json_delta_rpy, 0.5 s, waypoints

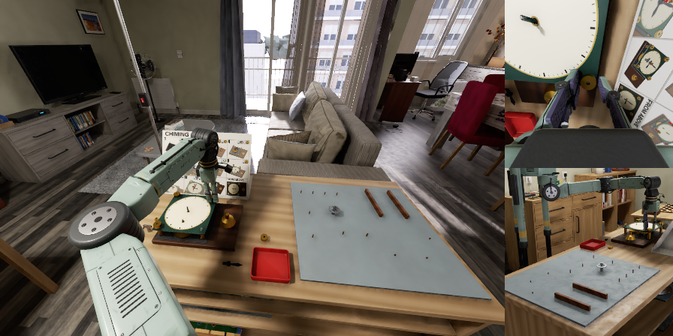R 832 49 94, 0 0 -100, 99 -17 0, 33. Base. Camera 243 -14 607, 82 -13 -56, -16 -99 0

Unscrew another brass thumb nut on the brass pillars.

{"arm": {"position": {"x": -1.0, "y": -0.2, "z": 0.3}, "rotation": {"roll": 0.0, "pitch": -0.1, "yaw": -68.5}}, "base": {"forward": -0.1, "left": 0.1, "turn_left": 0.0}}
